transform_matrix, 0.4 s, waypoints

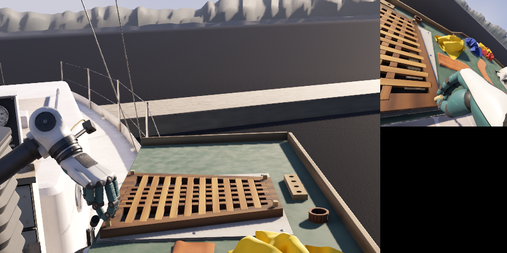R 417 -388 55, 9 -3 -100, 74 -66 8, 2, tips 15 38 124, 24 57 126, 6 52 124, -10 43 56, -22 42 51. Base. Camera 448 -1379 448, 16 96 -21, 98 -17 -5
matrix: 0.662 0.745 0.086 0.417 0.749 -0.662 -0.028 -0.388 0.036 0.082 -0.996 0.055; gripper: 0.002; thumb: 0.015 0.038 0.124; index: 0.024 0.057 0.126; middle: 0.006 0.052 0.124; ring: -0.010 0.043 0.056; little: -0.022 0.042 0.051
base: 0.000 0.000 0.000

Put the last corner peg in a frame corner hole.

matrix: 0.663 0.747 0.042 0.419 0.747 -0.664 0.009 -0.389 0.035 0.026 -0.999 0.045; gripper: 0.001; thumb: 0.016 0.045 0.122; index: 0.022 0.050 0.123; ring: -0.010 0.042 0.056; little: -0.021 0.042 0.051
